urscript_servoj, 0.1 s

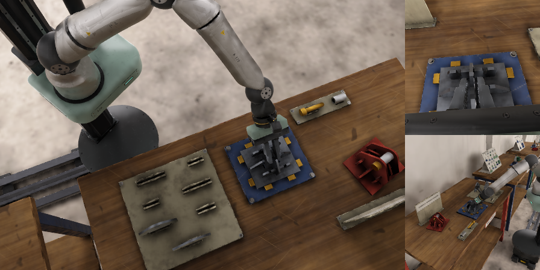R joints -50 51 -32 92 -39 23 -84, 682 195 63, 62 -33 -71, -47 -88 0, 16. Torso joints 529. Camera 693 -165 1045, -21 27 -94, 77 63 0
servoj([-0.8663, 0.8967, -0.5520, 1.5976, -0.6891, 0.3995, -1.4620])
rq_move(218)
set_torso([0.529])

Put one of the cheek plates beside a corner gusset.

servoj([-0.8850, 0.8598, -0.5526, 1.6206, -0.6925, 0.4192, -1.4654])
rq_move(190)
